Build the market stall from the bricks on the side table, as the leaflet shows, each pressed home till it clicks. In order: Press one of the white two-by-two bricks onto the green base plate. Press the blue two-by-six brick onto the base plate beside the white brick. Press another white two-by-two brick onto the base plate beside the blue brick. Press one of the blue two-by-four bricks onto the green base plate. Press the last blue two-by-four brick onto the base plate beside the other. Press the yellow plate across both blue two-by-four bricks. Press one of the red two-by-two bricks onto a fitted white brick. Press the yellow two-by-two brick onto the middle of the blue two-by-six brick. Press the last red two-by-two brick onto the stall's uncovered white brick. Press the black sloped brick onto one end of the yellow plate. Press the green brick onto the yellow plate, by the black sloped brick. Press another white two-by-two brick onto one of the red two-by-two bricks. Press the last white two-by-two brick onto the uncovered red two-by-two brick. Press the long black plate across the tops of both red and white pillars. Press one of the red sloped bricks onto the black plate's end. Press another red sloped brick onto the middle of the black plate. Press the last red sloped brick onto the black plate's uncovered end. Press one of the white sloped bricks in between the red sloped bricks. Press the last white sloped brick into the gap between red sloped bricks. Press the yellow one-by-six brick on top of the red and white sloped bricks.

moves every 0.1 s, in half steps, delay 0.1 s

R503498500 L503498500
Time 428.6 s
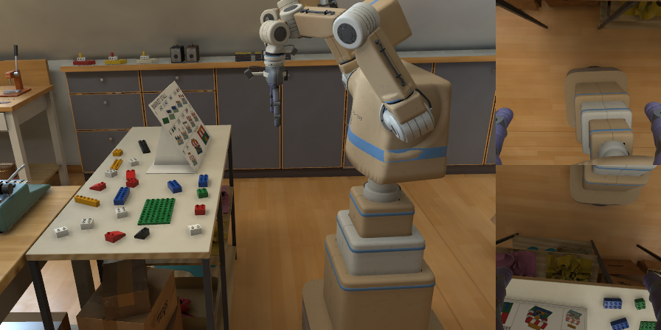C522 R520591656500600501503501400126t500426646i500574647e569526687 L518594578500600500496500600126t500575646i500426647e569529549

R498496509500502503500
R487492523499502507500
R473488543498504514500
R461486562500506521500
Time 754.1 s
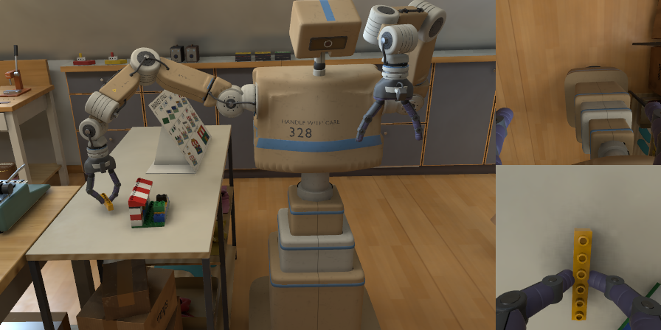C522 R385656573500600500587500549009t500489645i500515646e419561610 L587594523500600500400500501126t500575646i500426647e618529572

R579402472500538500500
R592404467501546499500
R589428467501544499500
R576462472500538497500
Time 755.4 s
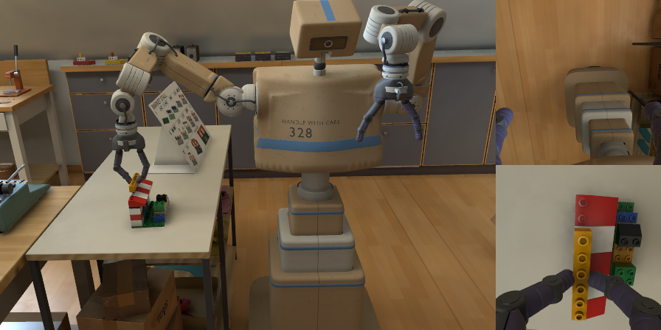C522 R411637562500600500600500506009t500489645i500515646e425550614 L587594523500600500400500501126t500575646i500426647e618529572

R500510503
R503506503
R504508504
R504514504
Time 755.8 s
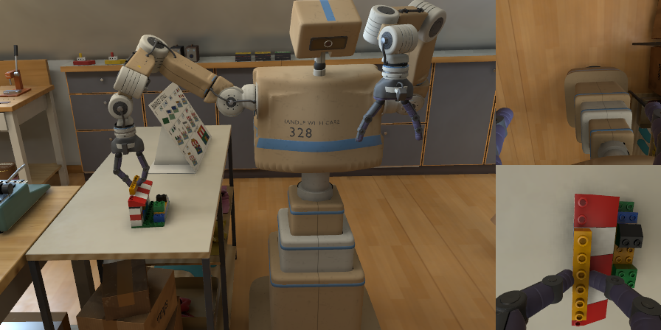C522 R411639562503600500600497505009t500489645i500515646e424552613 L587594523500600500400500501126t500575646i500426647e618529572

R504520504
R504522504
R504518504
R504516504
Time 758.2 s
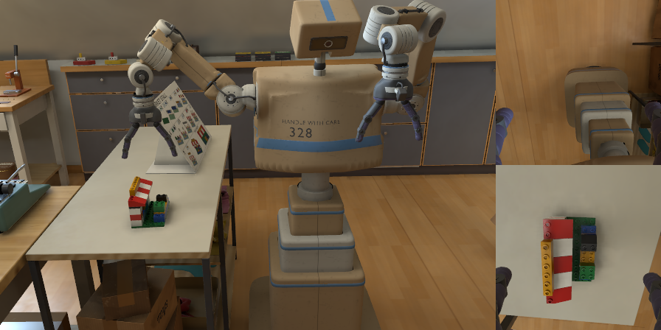C522 R423620571500600500600500505126t500425646i500574647e433542625 L587594523500600500400500501126t500575646i500426647e618530572

hold
hold
hold
hold
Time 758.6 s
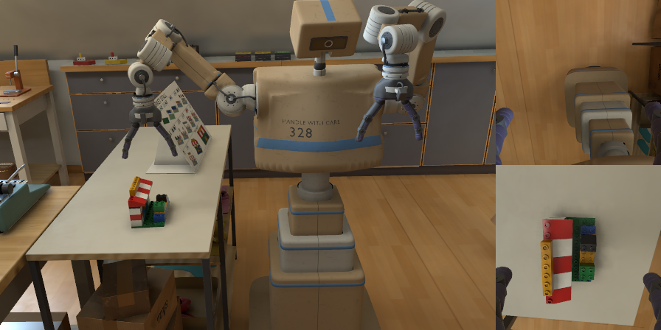C522 R423620571500600500600500505126t500425646i500574647e433542625 L587594523500600500400500501126t500575646i500426647e618530572

hold
hold
hold
hold
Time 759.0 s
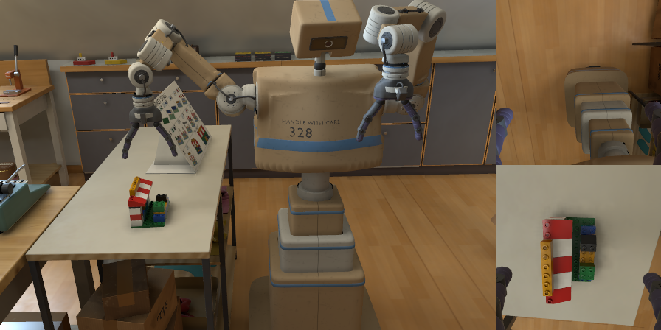C522 R423620571500600500600500505126t500425646i500574647e433542625 L587594523500600500400500501126t500575646i500426647e618530572

done
